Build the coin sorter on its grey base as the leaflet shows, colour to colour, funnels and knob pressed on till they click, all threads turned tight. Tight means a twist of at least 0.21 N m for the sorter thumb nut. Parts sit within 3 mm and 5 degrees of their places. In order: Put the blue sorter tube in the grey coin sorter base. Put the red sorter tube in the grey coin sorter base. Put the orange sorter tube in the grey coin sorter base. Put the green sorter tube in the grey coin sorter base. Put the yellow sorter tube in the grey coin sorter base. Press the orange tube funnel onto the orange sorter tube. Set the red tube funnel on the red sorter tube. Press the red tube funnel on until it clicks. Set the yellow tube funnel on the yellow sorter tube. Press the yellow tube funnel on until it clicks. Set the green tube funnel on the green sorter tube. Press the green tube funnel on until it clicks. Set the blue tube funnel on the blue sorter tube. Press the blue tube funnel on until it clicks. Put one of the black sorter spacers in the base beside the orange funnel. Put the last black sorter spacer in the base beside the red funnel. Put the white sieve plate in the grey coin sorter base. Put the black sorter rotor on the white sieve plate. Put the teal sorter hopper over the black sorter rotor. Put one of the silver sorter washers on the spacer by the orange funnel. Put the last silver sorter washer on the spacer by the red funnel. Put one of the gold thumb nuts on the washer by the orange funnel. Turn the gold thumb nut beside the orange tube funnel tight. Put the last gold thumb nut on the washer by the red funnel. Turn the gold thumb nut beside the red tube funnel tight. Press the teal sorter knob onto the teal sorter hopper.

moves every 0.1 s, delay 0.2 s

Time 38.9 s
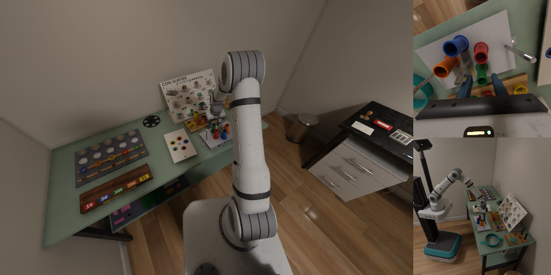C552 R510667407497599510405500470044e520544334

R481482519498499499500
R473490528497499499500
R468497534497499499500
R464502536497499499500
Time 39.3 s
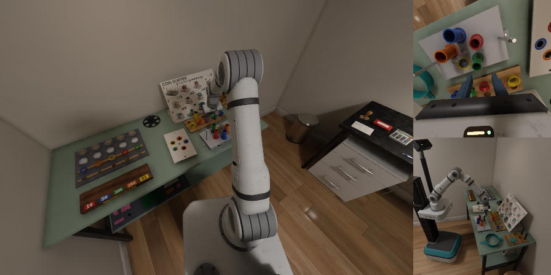C552 R503659415498600507405501470044e516546336

R464504536497498499500
R466504535497498499500
R469503532498499500500
R475503527498500500500
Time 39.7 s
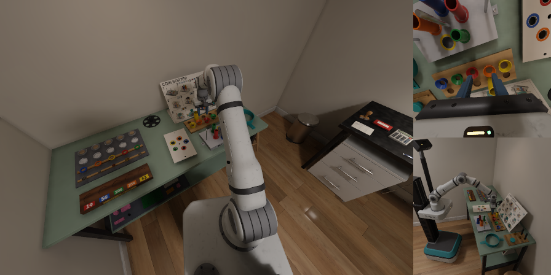C552 R488661430500600502406501467044e508562347

R481502520
R488501513500499500500
R493500507
hold
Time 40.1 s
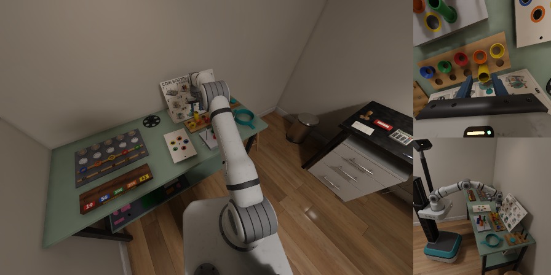C552 R479662439501600499406501467044e503576353

hold
R500499500
hold
hold
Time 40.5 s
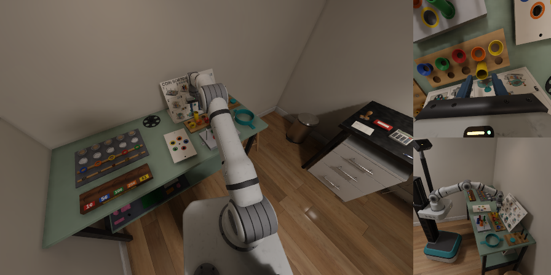C552 R479662440501600500406501467044e503578354

R500506500
R500512501
R500519501
R501522501
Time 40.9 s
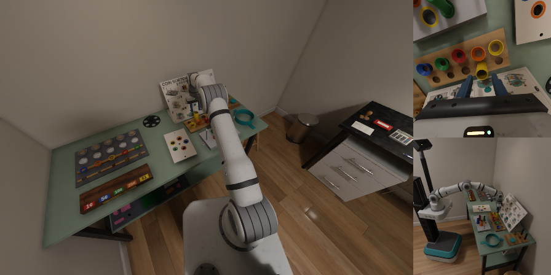C552 R479663440501600500406501467044e502578354

R501518500
R500512500
R500505500
hold
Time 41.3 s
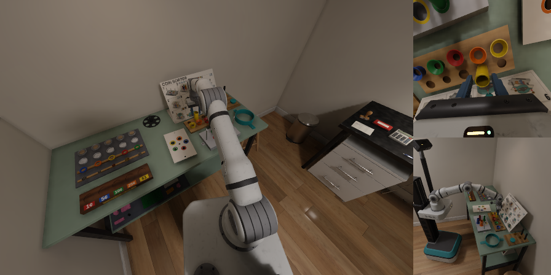C552 R479671440501600500406501467044e502582355

hold
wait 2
R500500500500500500485
hold
hold
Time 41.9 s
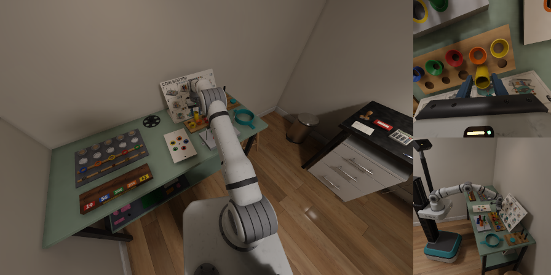C552 R479672441501600500406501466044e502583356

hold
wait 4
R500494500
R500488499500501500500
R502481498500502500500
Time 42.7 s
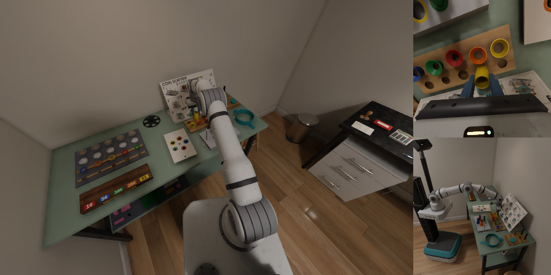C552 R479672441501600500406501466032e502583356

R507477495500503500500
R521476488500505500500
R534478480500508500500
R543483474499509500500
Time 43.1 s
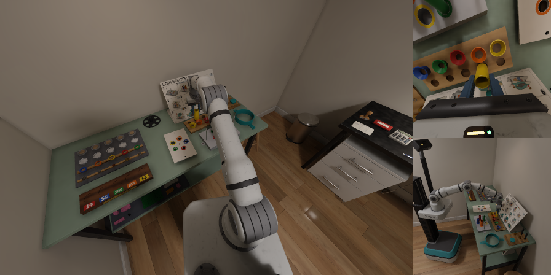C552 R480665440501600500405501469032e503578354

R546488471499509500500
R548491471500509500500
R548492471500510499500
R546496471499510499500
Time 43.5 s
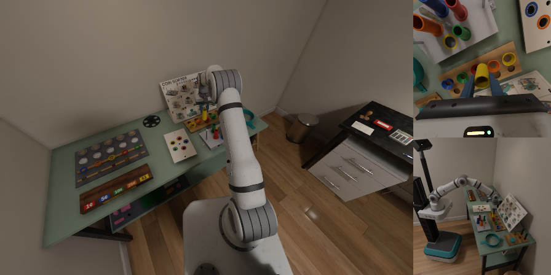C552 R497658429500600500402500481032e512560347

R542501474499508500500
R532510481500506500500
R520517488500505500500
R508517495500503499500
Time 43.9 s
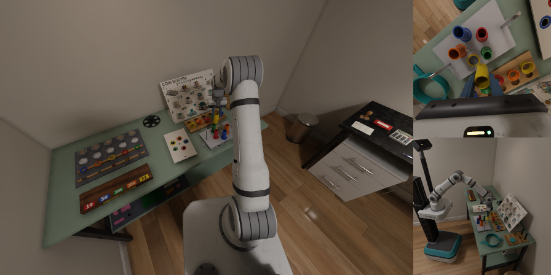C552 R516657417500600500400500494032e522548339

R503512499
R500506499
R500503500
hold
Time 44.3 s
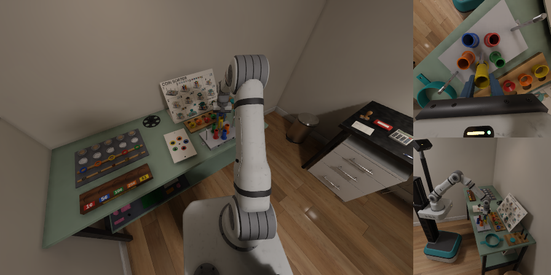C552 R522663414501600500400501499032e525549340

R500500500
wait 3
R500501500
R500503500
R500504500
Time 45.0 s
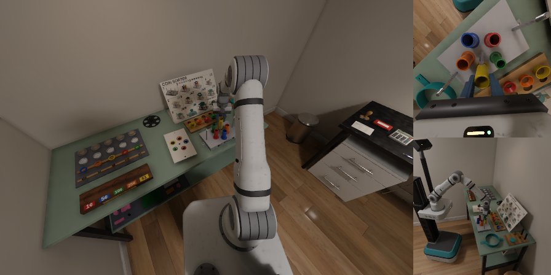C552 R521664414501600500400501499032e524549340

R500505500
R500505500
R500505500
R500505500
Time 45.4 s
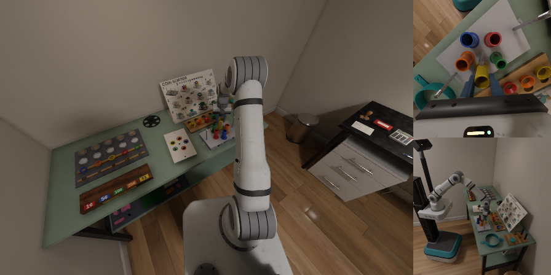C552 R521666414501600500400501499032e524550340

R500506499
R500506499
R500506500
R500505500
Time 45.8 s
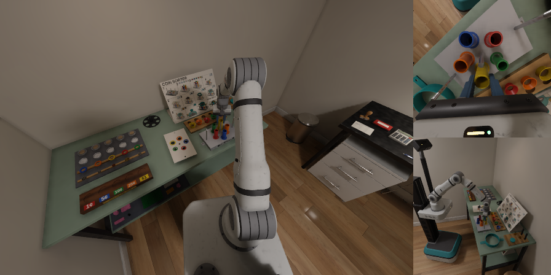C552 R522668414501600500400501499032e524551342

R500504500
R500503499
hold
hold
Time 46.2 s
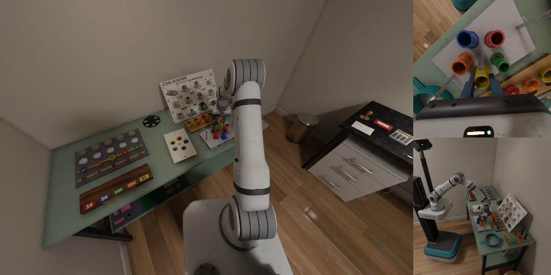C552 R521671414501600500400501499032e524553342

R500500500500500500523
hold
hold
hold
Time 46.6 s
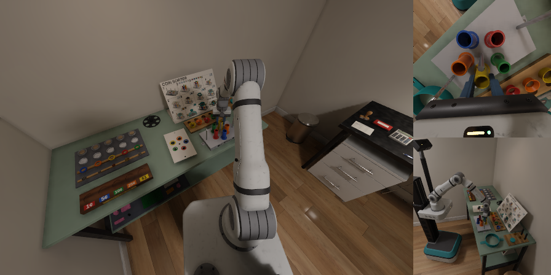C552 R522671414501600500400501499032e524552342

hold
hold
R500499500
R500495500
R500490500
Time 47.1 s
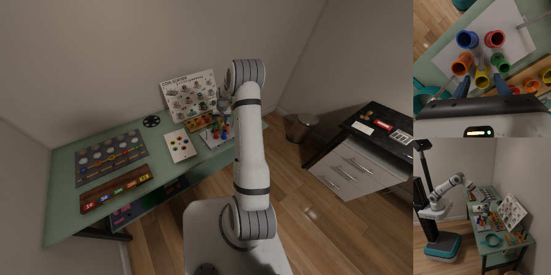C552 R522671414501600500400501499055e524553343

R500484500500501500500
R498481500500503500500
R490481503500505500500
R480483508500507500500
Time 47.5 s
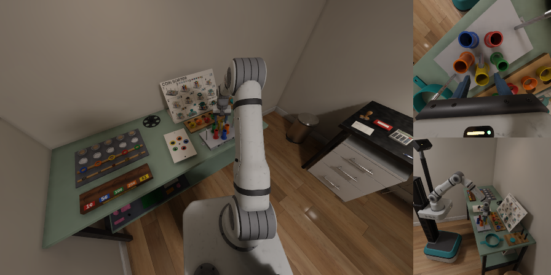C552 R521666414501600500400501500055e524550340

R468492514500509500500
R459501517499511500500
R454508518499512500500
R453511519500513500500
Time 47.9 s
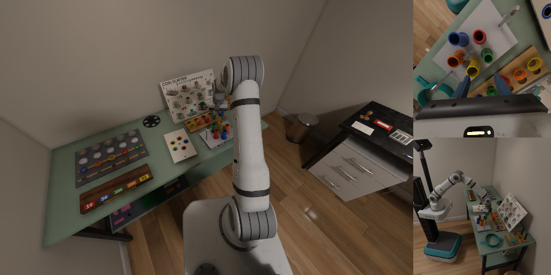C552 R511661419501600500401501512055e518552342

R456514518501513501500
R460517516501511501500
R470519512500509501500
R479520508500507500500
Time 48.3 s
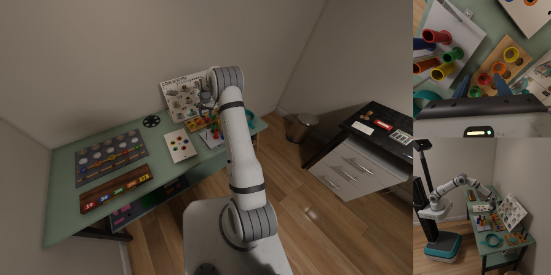C552 R494665426501600499404501528055e510561346

R489516505500505500500
R496510502
R500505500501501501500
hold
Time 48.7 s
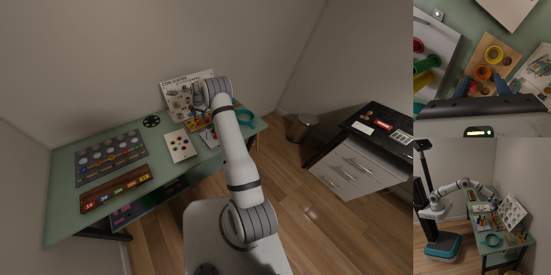C552 R484673430501600499408502539055e505571351

hold
hold
hold
R500503500
R500508500
